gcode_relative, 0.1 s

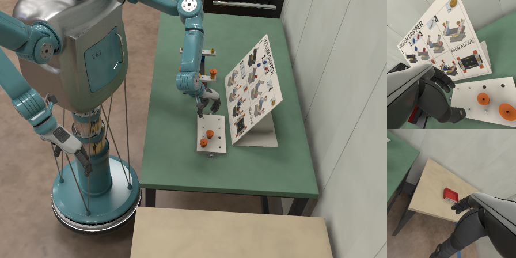R 338 -455 1153, 0 0 -100, 100 0 0, 96, tips 15 -12 123, 21 106 124, 4 106 125. L 516 121 977, -1 0 -100, -43 -90 0, 49, tips 15 -15 124, 21 -79 125, 4 -79 126. Base. Camera 973 -1061 2198, -27 63 -72, 88 47 8

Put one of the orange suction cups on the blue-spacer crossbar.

T2 G91 G1 X8.5 Y-5.1 Z-15.2 A0.1 B0.1 C-1.4 S48.7
